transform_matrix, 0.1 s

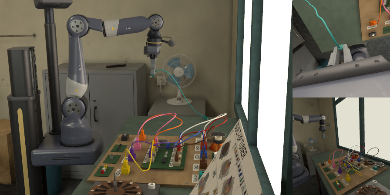R 423 18 1058, -6 5 -100, -19 -98 -4, 15. Base. Camera 334 -1702 1317, 3 98 -22, 100 -4 -2
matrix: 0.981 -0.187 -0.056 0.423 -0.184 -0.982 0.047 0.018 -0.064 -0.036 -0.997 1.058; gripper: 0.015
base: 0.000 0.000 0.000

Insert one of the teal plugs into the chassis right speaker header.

matrix: 0.983 -0.180 0.021 0.432 -0.180 -0.984 0.003 -0.044 0.020 -0.007 -1.000 1.046; gripper: 0.000
